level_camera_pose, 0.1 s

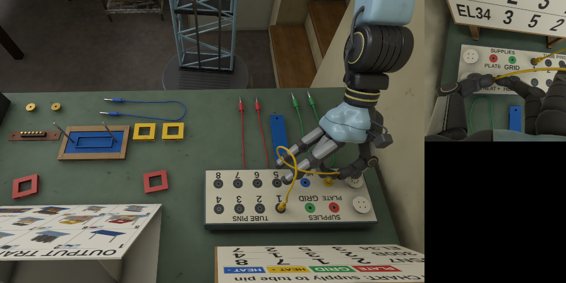R 272 569 220, -7 82 -56, -100 -9 -2, 1, tips 0 -15 158, 30 125 157, 0 10 160, -30 125 157. Camera 678, -1 88 48, 100 2 0
R568642305493582444400491498001t500500500i500500500m500500500r500500500

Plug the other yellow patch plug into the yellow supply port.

R568646305493583444400491498000t500507495i500498503m500488493r500497503
